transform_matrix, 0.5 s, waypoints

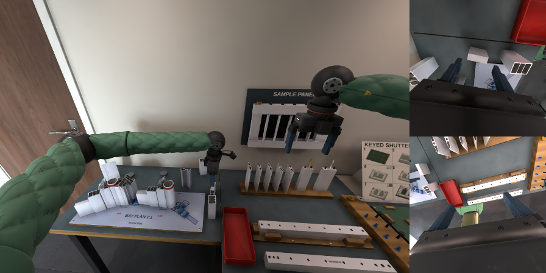R 596 -302 373, 0 0 -100, 0 -100 0, 110. L 711 2 121, 0 1 -100, -99 13 0, 69. Base. Camera 154 3 640, 89 6 -46, 7 -100 0
right matrix: 1.000 0.000 -0.002 0.596 0.000 -1.000 0.000 -0.302 -0.002 0.000 -1.000 0.373; gripper: 0.110
left matrix: -0.131 -0.991 -0.001 0.711 -0.991 0.131 0.005 0.002 -0.005 0.002 -1.000 0.121; gripper: 0.069
base: 0.000 0.000 0.000

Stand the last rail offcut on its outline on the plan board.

right matrix: 1.000 0.000 -0.003 0.595 0.000 -1.000 -0.001 -0.302 -0.003 0.001 -1.000 0.373
left matrix: -0.130 -0.991 -0.002 0.711 -0.991 0.130 -0.002 0.003 0.002 0.002 -1.000 0.058
